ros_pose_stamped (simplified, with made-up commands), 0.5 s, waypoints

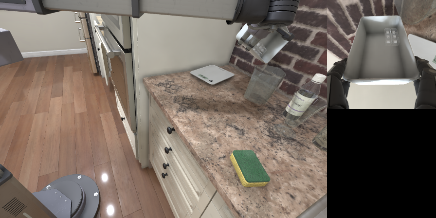R 644 -768 1208, 94 7 -32, -33 37 -87, 126, tips 18 -72 146, 18 70 147, -18 71 147, -18 -72 146. Camera -81 -749 1313, 71 33 -63, 47 -88 7
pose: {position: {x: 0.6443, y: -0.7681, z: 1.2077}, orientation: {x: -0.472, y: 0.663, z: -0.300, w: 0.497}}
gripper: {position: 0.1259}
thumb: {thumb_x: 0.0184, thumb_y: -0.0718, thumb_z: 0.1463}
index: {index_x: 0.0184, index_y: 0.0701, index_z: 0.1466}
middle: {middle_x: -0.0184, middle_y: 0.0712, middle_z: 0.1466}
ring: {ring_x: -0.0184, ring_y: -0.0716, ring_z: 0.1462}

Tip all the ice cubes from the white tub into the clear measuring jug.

pose: {position: {x: 0.6414, y: -0.7808, z: 1.2144}, orientation: {x: -0.449, y: 0.668, z: -0.277, w: 0.525}}
gripper: {position: 0.1108}
thumb: {thumb_x: 0.0175, thumb_y: -0.0526, thumb_z: 0.1509}
index: {index_x: 0.0194, index_y: 0.0373, index_z: 0.1520}
middle: {middle_x: -0.0174, middle_y: 0.0444, middle_z: 0.1528}
ring: {ring_x: -0.0174, ring_y: -0.0388, ring_z: 0.1527}
